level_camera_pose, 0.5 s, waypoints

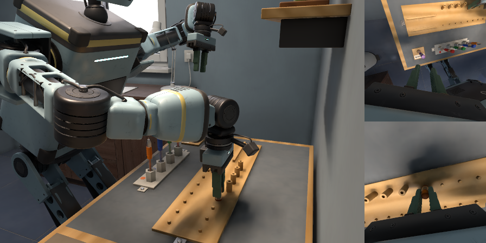R 84 386 650, 0 100 0, -40 0 -92, 17. L 62 132 1097, -10 97 -23, -72 -23 -66, 26. Base. Camera 414, -1 30 96, 100 2 0
R521597412500600500460500408017 L516533524490597477428477434026 B500500500

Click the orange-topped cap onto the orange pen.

R518582415500600500460500409000
